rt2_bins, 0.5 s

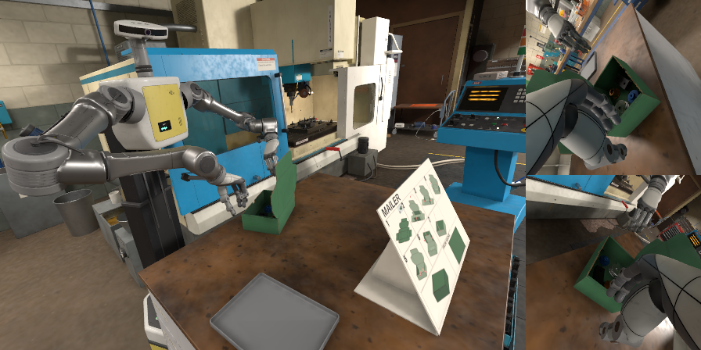R 506 -218 1003, 18 -1 -98, 13 99 2, 40, tips 14 23 134, 25 79 136, 7 79 135, -11 44 71. L 540 168 991, 37 -1 -93, 5 100 1, 30, tips 15 -27 134, 25 -74 135, 6 -74 135, -11 -75 132. Base. Camera 867 -887 1404, -33 87 -36, 94 32 -9

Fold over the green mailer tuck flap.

0 128 128 128 128 128 128 0 123 102 127 127 154 127 127 155 128 128 176 178 128 128 128 128 128 128 180 128 128 128 128 128 128 128 128 128 128 128 128 128 128 128
